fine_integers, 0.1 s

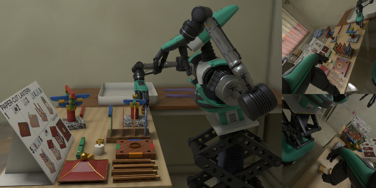R 409 -240 57, 0 0 -100, -23 97 0, 46, tips 15 16 124, 24 77 125, 6 77 126, -10 40 66, -21 39 59. L 298 369 335, 0 -1 -100, -86 50 0, 96, tips 15 12 123, 21 -106 124, 4 -106 125, -13 -107 122, -28 -104 102. Base. Camera 392 1473 498, 2 -98 -22, -100 -2 0
40855,-24030,5695,-3604,31170,27,4634,1507,1594,12440,2374,7740,12525,593,7717,12562,-966,4045,6569,-2115,3862,5927,29771,36886,33492,15671,-27208,93,9600,1508,1202,12308,2107,-10568,12423,400,-10621,12530,-1251,-10690,12154,-2811,-10438,10221,0,0,0

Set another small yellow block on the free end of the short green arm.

40883,-24084,5260,-3958,31126,13,4615,1513,1603,12441,2372,7688,12521,591,7712,12560,-977,4020,6539,-2086,3862,5928,29758,36881,33494,15667,-27208,91,9600,1508,1202,12308,2107,-10566,12423,400,-10620,12530,-1251,-10691,12154,-2811,-10437,10222,14,1,0
